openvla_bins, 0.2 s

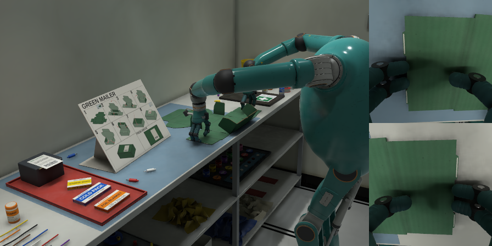R 343 -73 2194, -1 96 28, 57 -22 79, 48, tips 0 -31 129, 12 34 133, -12 34 133. L 79 71 1830, 9 91 41, 55 -38 74, 48, tips 0 31 130, 12 -34 133, -12 -34 133. Base. Camera 709, -4 -94 -34

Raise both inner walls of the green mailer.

125 117 121 128 128 128 66 128 128 128 128 127 128 128 127 128 130 114 126 128 129 128 66 128 128 128 128 129 128 128 129 127 128 128 128
